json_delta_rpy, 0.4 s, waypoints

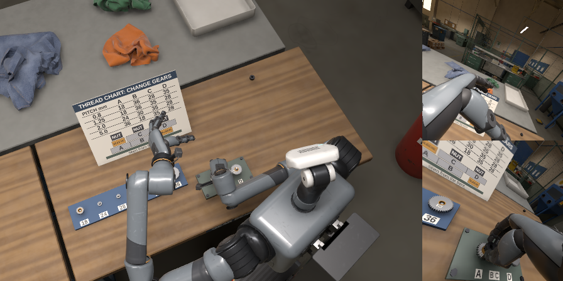R 409 -20 931, 0 0 -100, 78 -63 -1, 16, tips 17 30 124, 25 63 124, 6 62 124, -14 42 56. L 485 83 1363, 15 -88 -46, -99 -15 -4, 96, tips 17 13 122, 29 -106 124, 6 -107 125, -18 -107 121. Base. Camera -66 464 2581, 32 -31 -89, -69 -72 0

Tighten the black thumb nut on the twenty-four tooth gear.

{"right": {"position": {"x": -1.1, "y": -0.2, "z": 3.7}, "rotation": {"roll": -0.1, "pitch": -0.3, "yaw": 6.9}, "grip": 0.21, "thumb": {"thumb_x": -0.1, "thumb_y": -2.4, "thumb_z": 0.3}, "index": {"index_x": 0.0, "index_y": 1.7, "index_z": 0.1}, "middle": {"middle_x": 0.0, "middle_y": 1.7, "middle_z": 0.0}, "ring": {"ring_x": 0.2, "ring_y": -0.4, "ring_z": 0.2}}, "left": {"position": {"x": 0.4, "y": 0.5, "z": -0.2}}}
